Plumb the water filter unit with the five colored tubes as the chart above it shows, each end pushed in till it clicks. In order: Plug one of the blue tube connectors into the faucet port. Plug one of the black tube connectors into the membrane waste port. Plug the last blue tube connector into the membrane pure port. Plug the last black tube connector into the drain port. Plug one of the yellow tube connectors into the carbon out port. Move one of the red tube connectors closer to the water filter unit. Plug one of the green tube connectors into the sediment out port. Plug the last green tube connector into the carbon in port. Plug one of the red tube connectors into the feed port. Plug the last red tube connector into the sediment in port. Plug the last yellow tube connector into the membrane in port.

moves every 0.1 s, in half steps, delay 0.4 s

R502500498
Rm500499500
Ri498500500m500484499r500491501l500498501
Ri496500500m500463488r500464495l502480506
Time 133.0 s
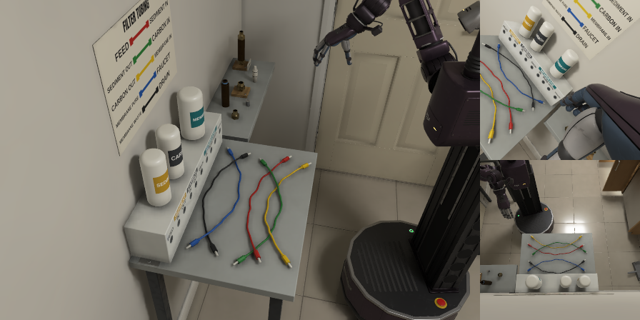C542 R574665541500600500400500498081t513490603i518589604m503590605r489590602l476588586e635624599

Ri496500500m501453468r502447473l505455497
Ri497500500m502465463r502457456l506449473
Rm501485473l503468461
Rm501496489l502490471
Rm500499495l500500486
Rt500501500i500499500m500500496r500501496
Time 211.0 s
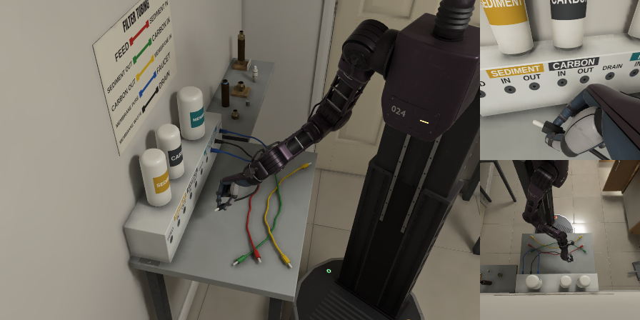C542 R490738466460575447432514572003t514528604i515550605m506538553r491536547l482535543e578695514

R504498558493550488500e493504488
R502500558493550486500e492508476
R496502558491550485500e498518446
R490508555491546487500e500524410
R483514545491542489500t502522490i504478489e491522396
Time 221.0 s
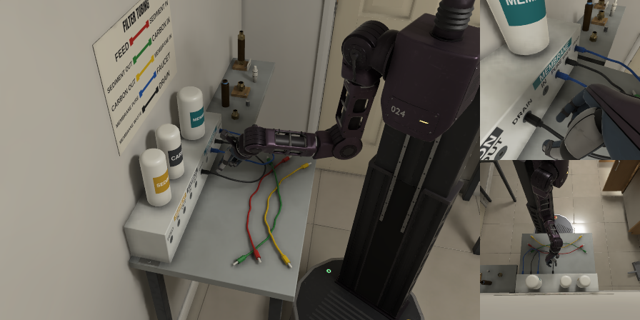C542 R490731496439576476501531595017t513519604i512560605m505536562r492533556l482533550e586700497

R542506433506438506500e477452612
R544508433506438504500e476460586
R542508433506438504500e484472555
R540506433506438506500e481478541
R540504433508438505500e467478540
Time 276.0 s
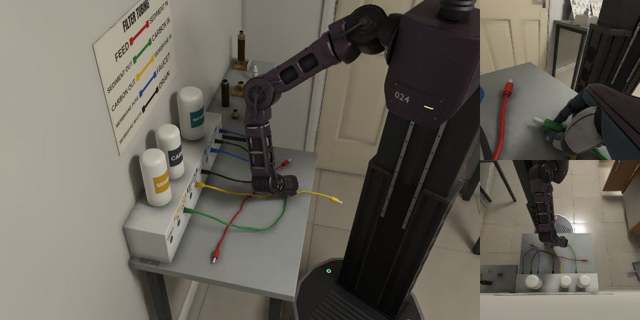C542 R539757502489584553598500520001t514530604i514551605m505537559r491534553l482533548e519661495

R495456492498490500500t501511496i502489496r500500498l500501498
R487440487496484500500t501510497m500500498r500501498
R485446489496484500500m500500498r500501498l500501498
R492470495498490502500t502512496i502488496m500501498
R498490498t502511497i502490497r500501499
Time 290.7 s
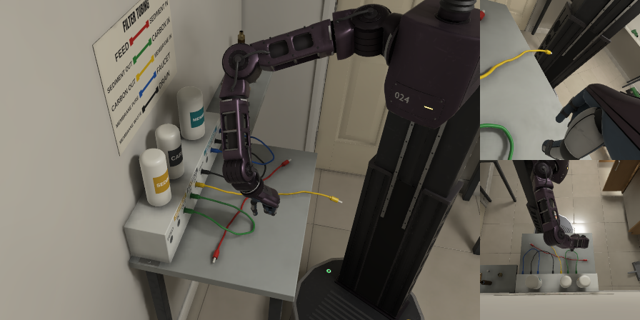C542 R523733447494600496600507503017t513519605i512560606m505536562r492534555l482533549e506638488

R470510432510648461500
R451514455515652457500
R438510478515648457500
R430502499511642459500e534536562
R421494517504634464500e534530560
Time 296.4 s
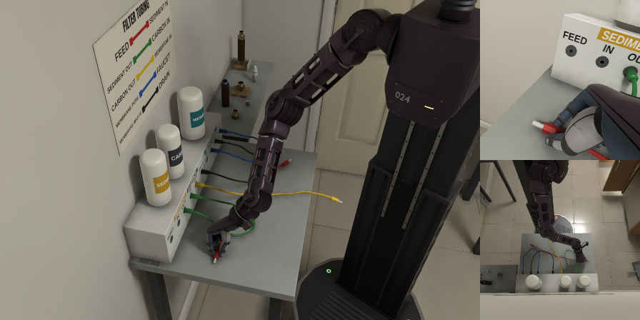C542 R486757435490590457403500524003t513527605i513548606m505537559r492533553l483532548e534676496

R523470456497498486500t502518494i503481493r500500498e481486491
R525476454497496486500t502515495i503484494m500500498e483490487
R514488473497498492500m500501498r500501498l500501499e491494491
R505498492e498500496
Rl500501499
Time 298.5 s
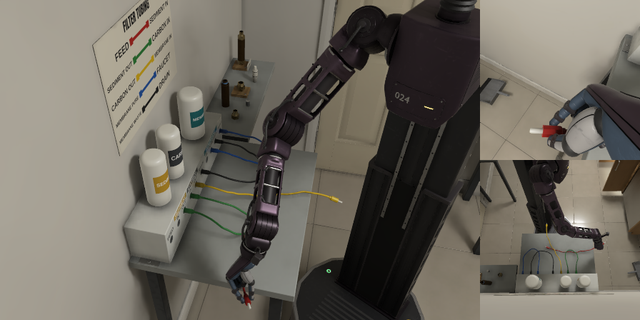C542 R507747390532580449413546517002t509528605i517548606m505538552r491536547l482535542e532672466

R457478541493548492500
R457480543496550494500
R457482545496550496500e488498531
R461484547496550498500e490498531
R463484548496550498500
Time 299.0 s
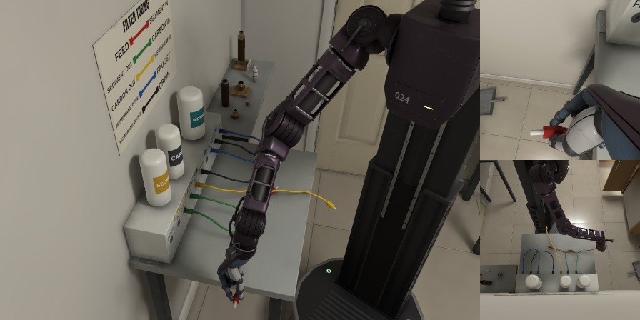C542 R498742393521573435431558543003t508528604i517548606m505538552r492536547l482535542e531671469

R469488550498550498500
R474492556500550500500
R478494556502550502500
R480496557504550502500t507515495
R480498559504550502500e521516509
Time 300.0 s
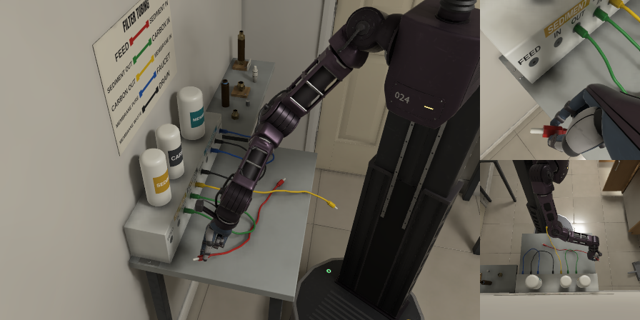C542 R478736421460571442494561579003t510527605i516548607m505538552r492536547l482535542e533675481

R479512511498514502500t507522492i500478490e501496478
Rt507519493i499481491e497498488
Rt506515495i501485494
R502498500
hold
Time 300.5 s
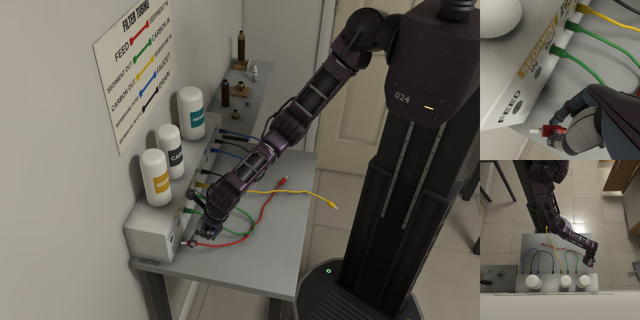C542 R470740431446571456517561577003t510528605i518548607m505538552r492536547l482535542e536677477

Rt503516495
hold
hold
hold
Rt502516495i503484494
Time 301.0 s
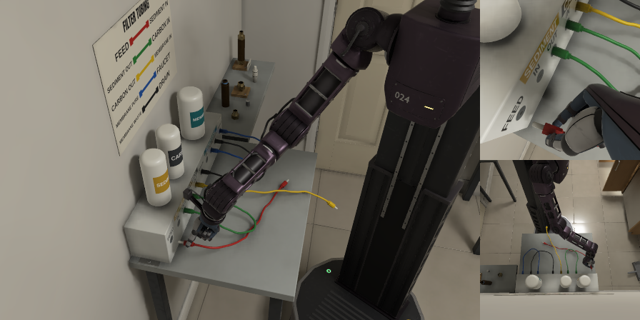C542 R469741432444571457518562577004t512527605i513549606m505538552r492536547l482535542e536677475

hold
hold
hold
Rt502516495
hold
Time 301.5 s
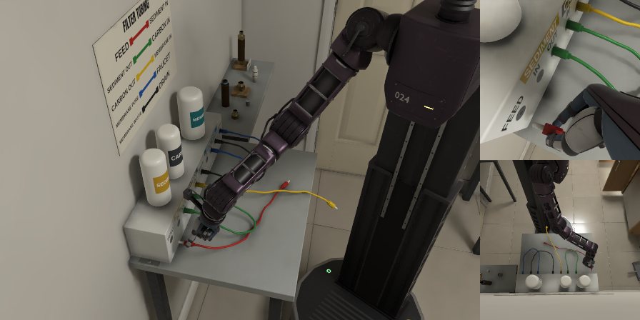C542 R469741432444571457518562577004t512527605i513549606m505538552r492536547l482535542e536677475

hold
hold
hold
R498498502499510492500
R494498502497520486500
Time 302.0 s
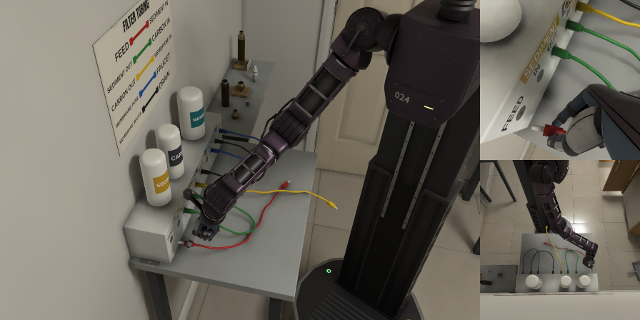C542 R469741432444571457518562577003t509527605i514549606m505538552r492536547l482535542e536677475

R490496503497524482500
R492498503497522482500
R496498502497514490500
hold
hold
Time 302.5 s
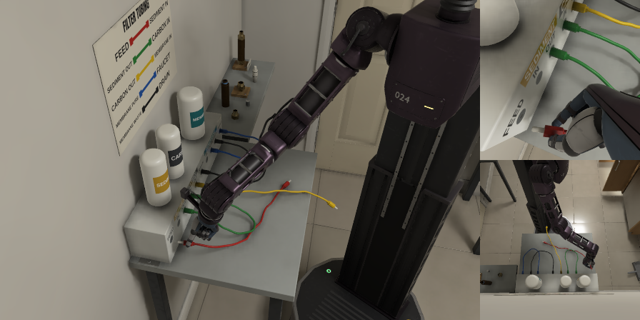C542 R468741432445573460526561575003t508527605i514549606m505538552r492536547l482535542e535676473

R504498500500500500500
hold
R502498500
hold
R502496502
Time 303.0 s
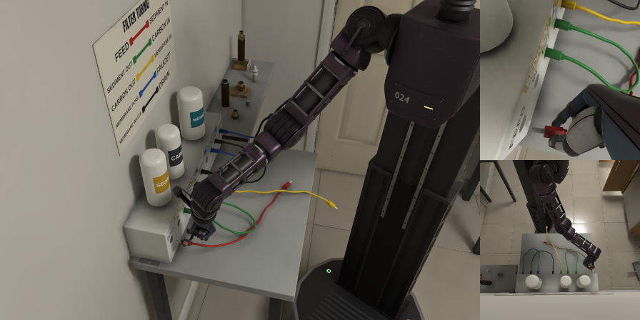C542 R467741433447576464539560570003t508528605i514549606m505538552r492536547l482535542e532673469

hold
R502498502
hold
hold
hold
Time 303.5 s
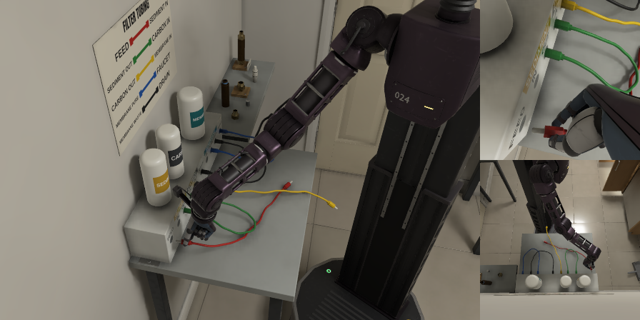C542 R467740433447577464539560570003t508528605i514549606m505538552r492536547l482535542e532673469

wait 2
R500498500494506494500
R500498500485512491500
R498498502481516491500
R498498502483516491500
R500498500490510495500
R502498498496504498500
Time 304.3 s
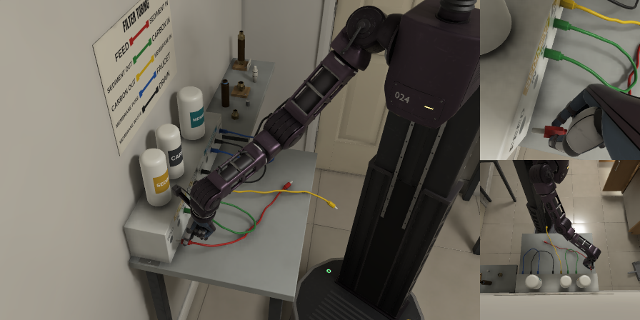C542 R466740433448577463542561567003t508528604i514549606m505538552r492536547l482535542e532673469

hold
hold
hold
hold
hold
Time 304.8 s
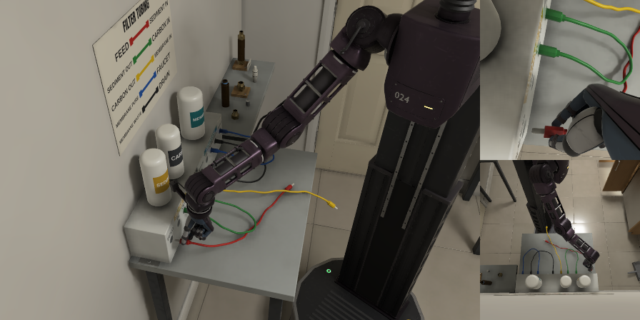C542 R466740433448576460551565557003t508528604i514549606m505538552r492536547l482535542e531672470

hold
hold
hold
hold
hold
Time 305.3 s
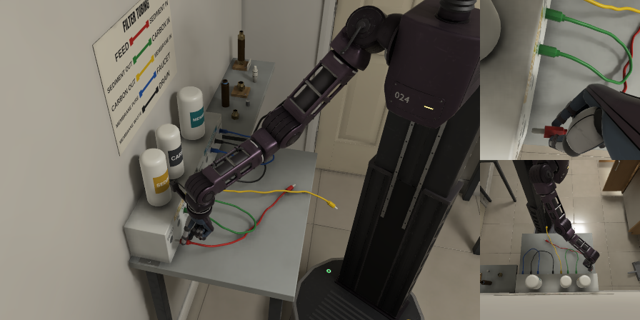C542 R466740433448576460551565557003t508528604i514549606m505538552r492536547l482535542e531672470

hold
hold
R502498506496496506500
R503496508493494512500e524526527
R499496508495496510500e517518519
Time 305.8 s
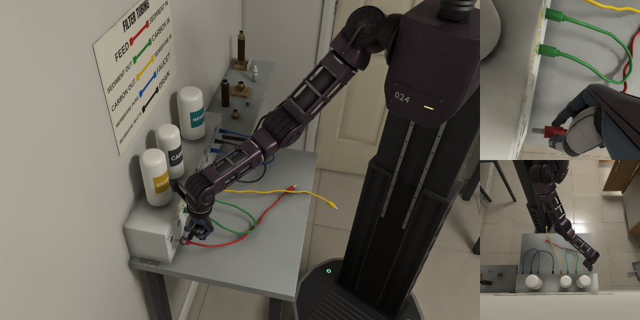C542 R466740433448576460550565557003t508528604i514549606m505538552r492536547l482535542e531672470

R492498507e500500502
R488498505500500502500
R488500503
R492500501
R496500498
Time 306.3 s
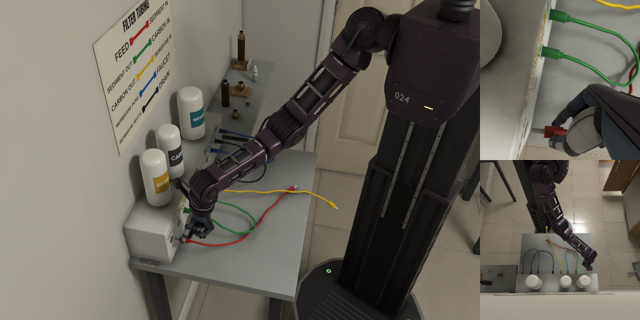C542 R465740434445571456545569556003t508528604i514549606m505538552r492536547l482535542e534675473

R494500496t507517495i502481493
R492500497t508520493i503479491
R490500497t508521492i500477489
R492500499t510518493i496482491
R492498501t514512497i499486494
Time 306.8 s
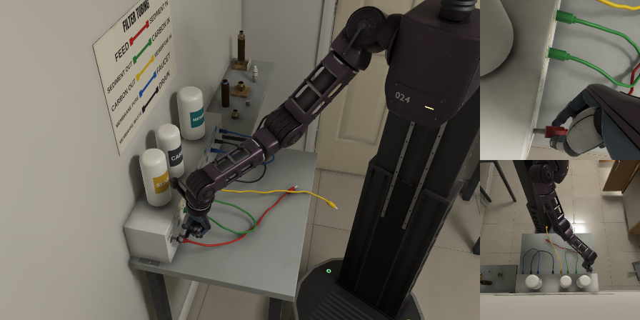C542 R463740435445571456545570556002t507528604i514549606m505538552r492536547l482535542e532674472

R492496501t517512497i500487495
Rt518515496i501484493
Rt519518494i502481491
Rt520520493i503478490
Rt521523491i504476488
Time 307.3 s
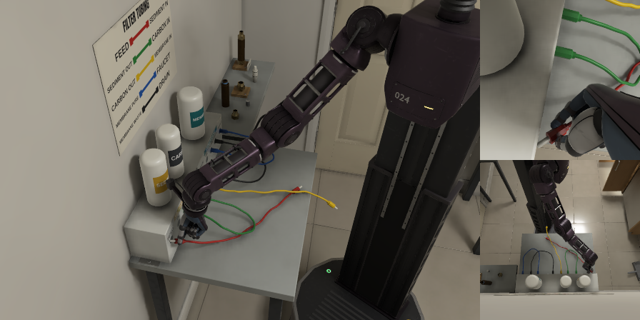C542 R461741434445571456545570556000t500531602i515547606m505538552r492536547l482535542e530671470

Rt522525489i504475487
Rt523526488i505474486
Ri505475487
Rt525526488
R502498500
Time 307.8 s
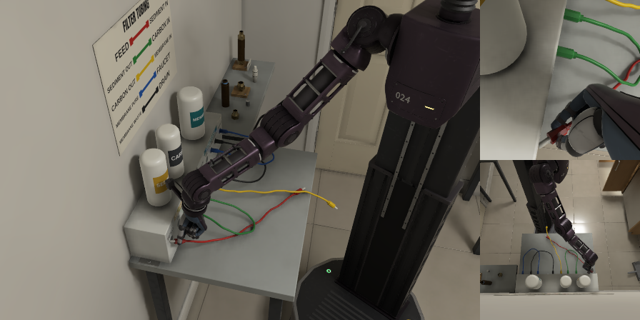C542 R461740434445571456545570556000t499532602i514546606m505538552r492536547l482535542e530671469

R506498500
R506500500
Rt524525489i504477488
Rt521517495i503484493
Rt518512497i501488495
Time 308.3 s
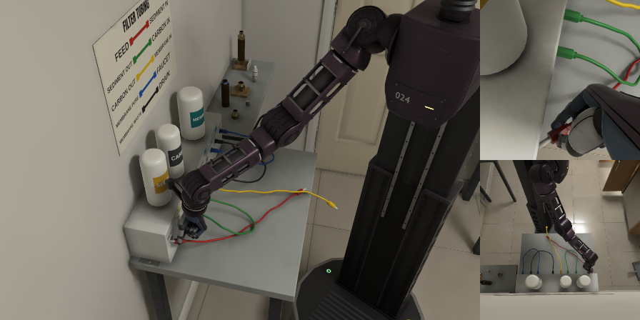C542 R461740434444571456545570556000t500532602i514546606m505538552r492536547l482535542e530671470

Rt519514497i502487495
Rt520517495i503485494
Rt520519494i503483493
Rt521521492i504481491
Rt520522491i502476488
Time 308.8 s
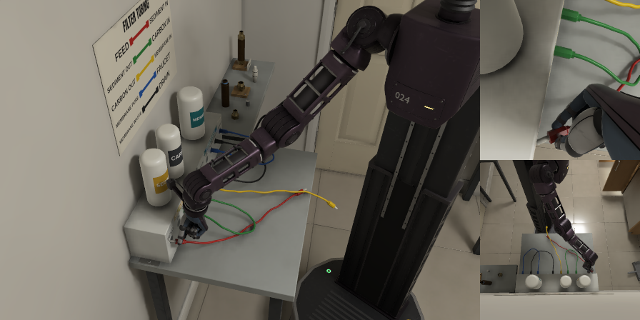C542 R461740434445571456545570556000t501530603i513547606m505538552r492536547l482535542e530672470

Rt521524490i503474487
Rt522527487i505473486
hold
hold
Ri505473486
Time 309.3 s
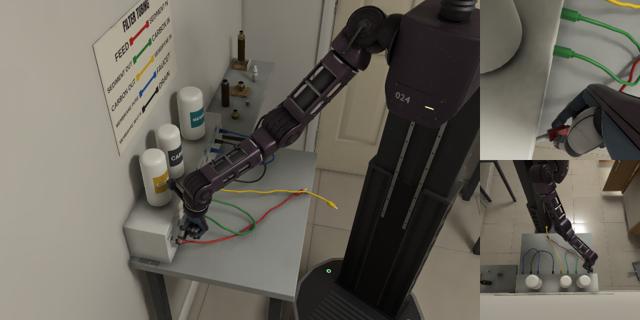C542 R462740434445571456545570556000t503531603i514548606m505538552r492536547l482535542e531672470

hold
R502498500500498500500
R512498497504494500500
R526500494510490499500
R540502491514484497500
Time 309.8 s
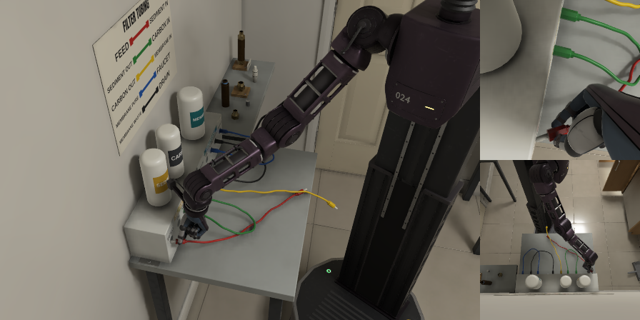C542 R462740434445571456545570556000t503531603i514548606m505538552r492536547l482535542e531672470

R543504487518478497500t513527488i505474487
R539504489520474499500t500526489i506473487
R531506490520474501500t490521491i506471485
R525508490520474503500t487520491
R523510490518474503500t486518493i505474487
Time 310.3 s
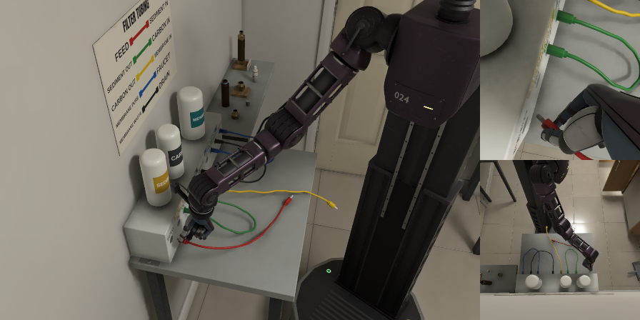C542 R467741433450575456540565565000t524530604i513548606m505538552r492536547l482535542e533674471

R522510493518474503500t487519492i506472486
R520512495518474505500t487521491i506471485
R518516495518474507500
R516522495516476507500t488519491i506473486
R514524495514480507500t488521490i506471485
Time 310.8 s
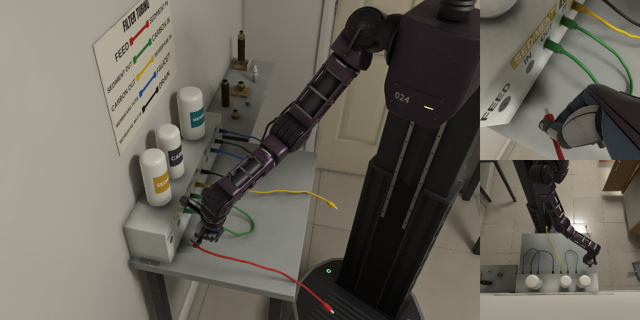C542 R474743430458581459522552582000t530535602i513548606m505538552r492536547l482535542e536676470

R510524495510484507500t488522490
R506522498508488505500t487516494i505476489
R504514500504492504500t486508498i503484494
hold
R502500500500498500500t488511497
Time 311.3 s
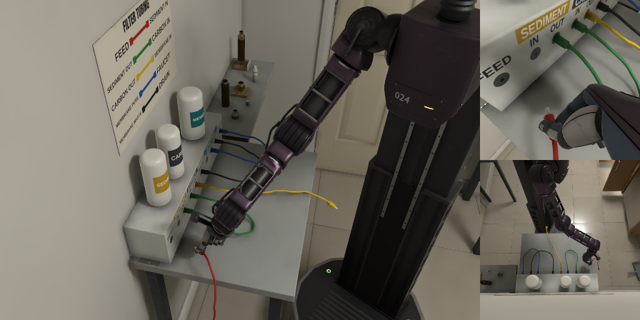C542 R478749429462585464501540592000t529535602i513548606m505538552r492536547l482535542e538677467

Rt494515495i503484494
hold
Rt498517494
hold
hold
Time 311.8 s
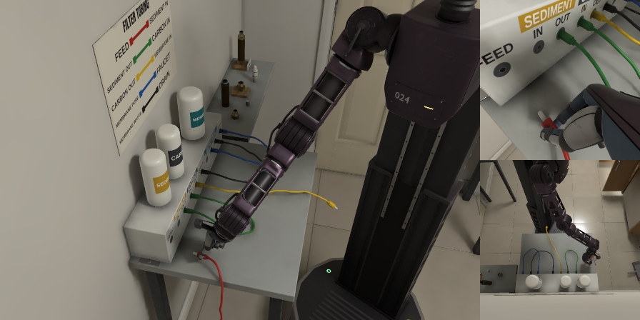C542 R478752429462585464495537593002t521529605i514549607m505538552r492536547l482535542e539677465

hold
hold
hold
hold
hold
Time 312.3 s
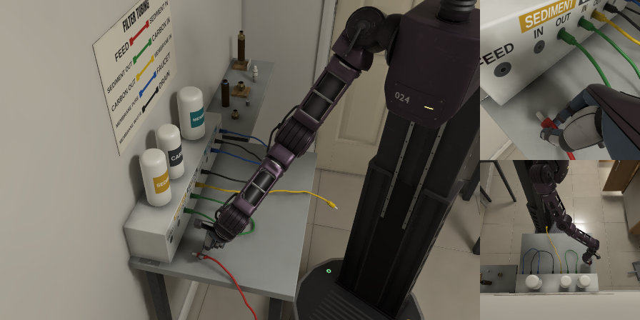C542 R478752429462585464495537593002t522529605i515550607m505538552r492536547l482535542e539676465

hold
hold
hold
hold
hold
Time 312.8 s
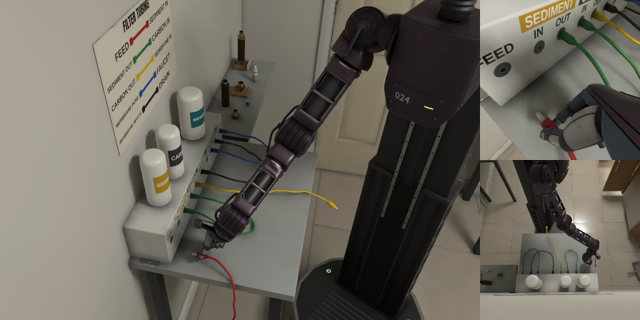C542 R478752429462585464495537593002t522529605i515550607m505538552r492536547l482535542e539676465

hold
hold
hold
hold
hold
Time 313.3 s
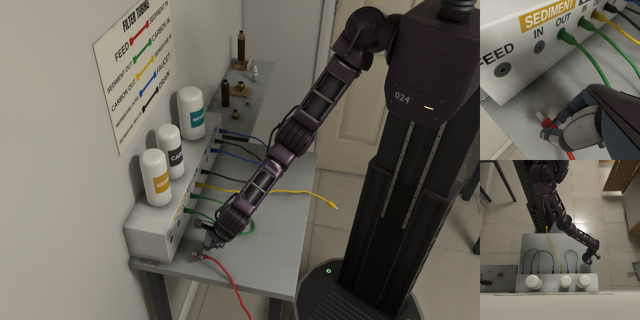C542 R478751429462585464495537593002t522529605i515550607m505538552r492536547l482535542e539676465

hold
hold
hold
hold
hold
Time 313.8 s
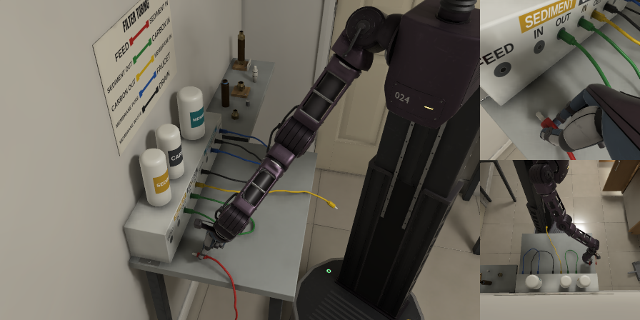C542 R478752429462585464495537593002t522529605i515550607m505538552r492536547l482535542e539676465

hold
hold
hold
hold
hold
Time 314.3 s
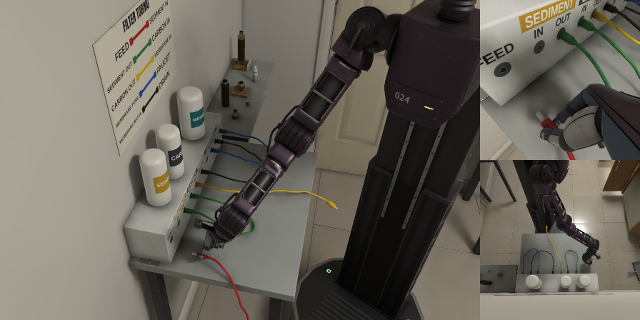C542 R478751429462585464495537593002t522529605i515550607m505538552r492536547l482535542e539676465

hold
hold
hold
hold
hold
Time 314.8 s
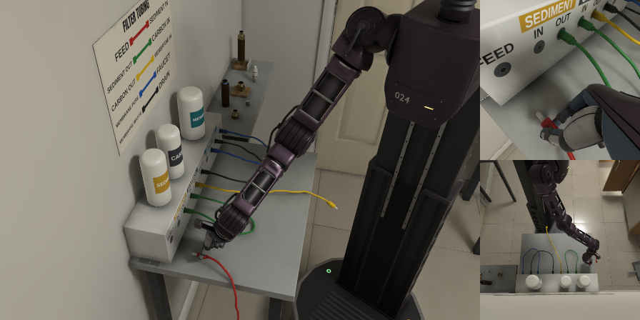C542 R478752429462585464495537593002t522529605i515550607m505538552r492536547l482535542e539676465

hold
hold
hold
hold
hold
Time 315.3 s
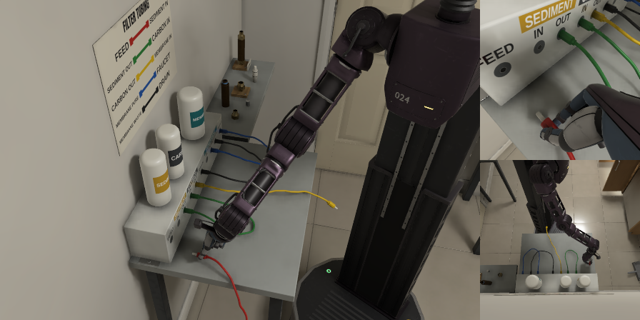C542 R478751429462585464495537593002t522529605i515550607m505538552r492536547l482535542e539676465

hold
hold
hold
hold
hold
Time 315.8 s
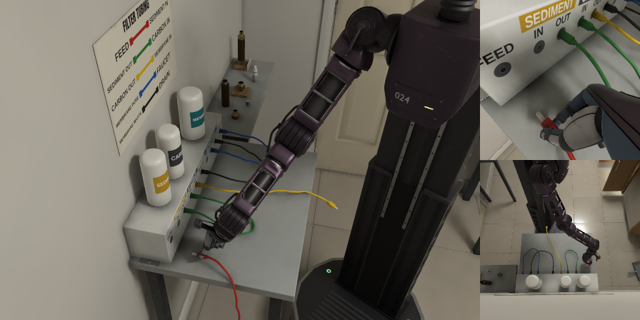C542 R478752429462585464495537593002t522529605i515550607m505538552r492536547l482535542e539676465

hold
hold
hold
hold
hold
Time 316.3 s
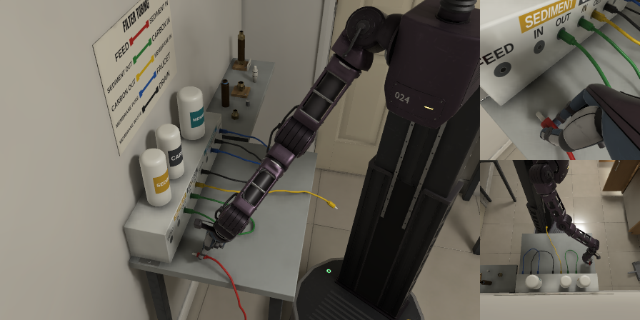C542 R478752429462585464495537593002t522529605i515550607m505538552r492536547l482535542e539676465

hold
hold
hold
hold
hold
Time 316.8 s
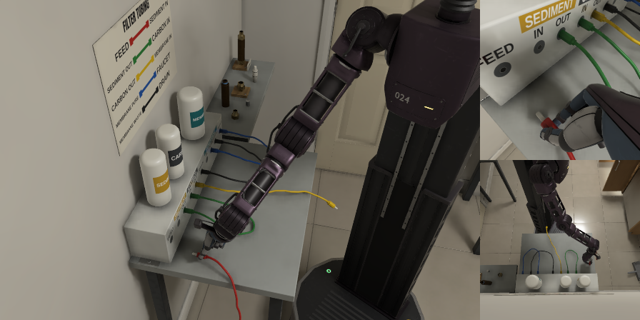C542 R478752429462585464495537593002t522529605i515550607m505538552r492536547l482535542e539676465

hold
hold
hold
hold
hold
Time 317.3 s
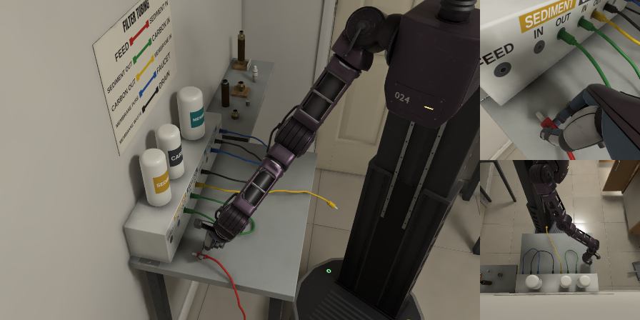C542 R478751429462585464495537593002t522529605i515550607m505538552r492536547l482535542e539676465

hold
hold
hold
hold
hold
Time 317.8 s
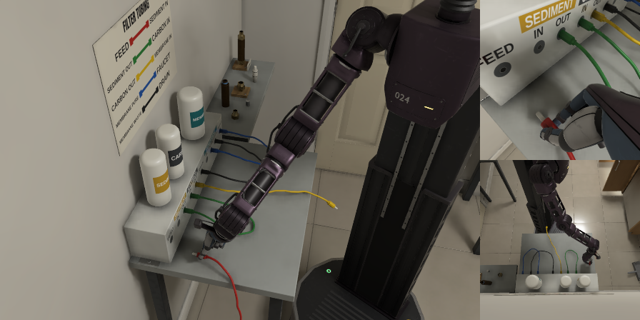C542 R478752429462585464495537593002t522529605i515550607m505538552r492536547l482535542e539676465

hold
hold
hold
hold
hold
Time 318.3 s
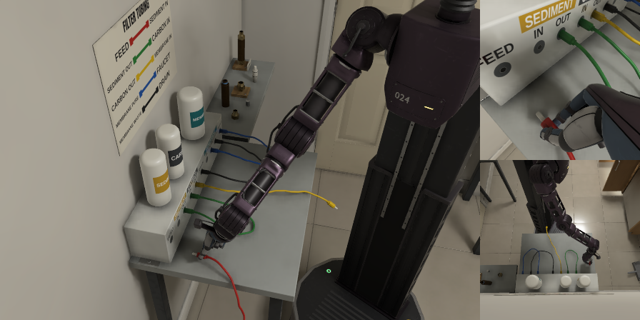C542 R478752429462585464495537593002t522529605i515550607m505538552r492536547l482535542e539676465

hold
hold
hold
hold
hold
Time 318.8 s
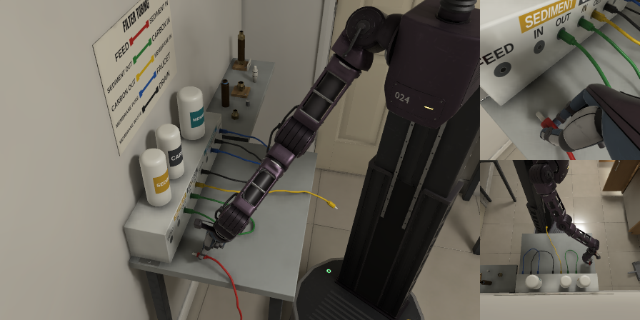C542 R478752429462585464495537593002t522529605i515550607m505538552r492536547l482535542e539676465

hold
hold
hold
R502492506
R503484512502498500500
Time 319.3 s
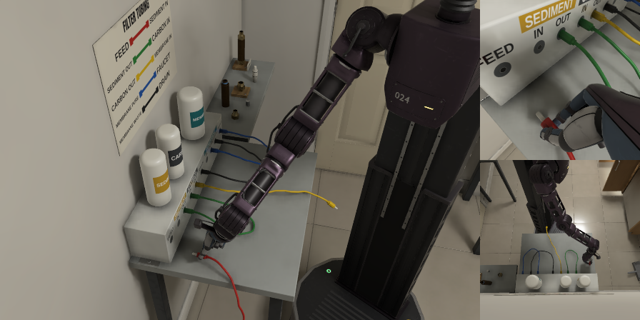C542 R478752429462585464495537593002t522529605i515550607m505538552r492536547l482535542e539676465

R503476520504498502500
R504472524506496502500
R503474522e494504534
R501476512504496502500e501504520
R496476500500496502500e539520485
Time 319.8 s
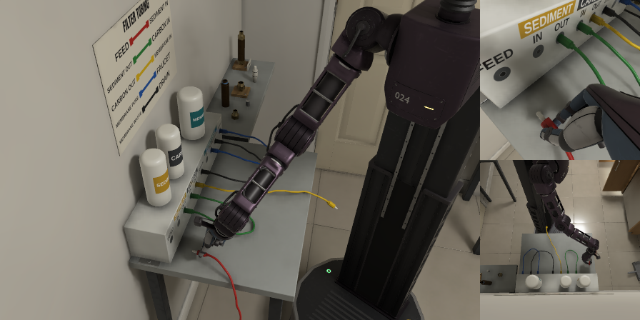C542 R478750431462586464495536593002t522529605i515550607m505538552r492536547l482535542e539677467

R501482516504498502500e570532465
R506484536510498499500t499518493i501482493e564528474
R505482544512496501500t500521491i502480492e547518489
R497484542510496503500t500522491i503480492e528510498
R492490539510496503500t497517494i503483494e514506505
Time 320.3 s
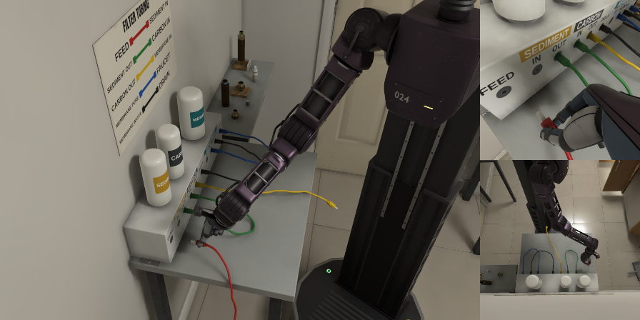C542 R477743434462586465491534594002t522529605i515550607m505538552r492536547l482535542e542680473

R486496529508496501500t494512496i502485495
R483500519508496501500i503484495
R483502511
R488502505502498502500i503483494
hold
